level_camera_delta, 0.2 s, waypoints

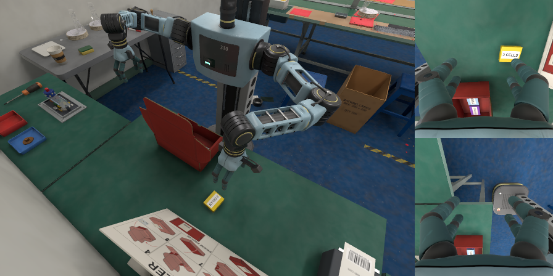R -370 517 814, 0 100 0, 56 0 83, 81, tips 19 -48 131, 19 49 131, -19 48 131, -19 -48 131. L 71 570 311, 0 100 1, -65 1 -76, 90, tips 19 54 131, 19 -53 131, -19 -53 131, -19 53 131. Base. Camera 1489, -1 78 63, 100 1 0

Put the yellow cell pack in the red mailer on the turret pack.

R500500500500500500501t500500500i500500499m500500500r500500500 L455509450498501500501t500500500i500500500m500500500r500500500 B500500500
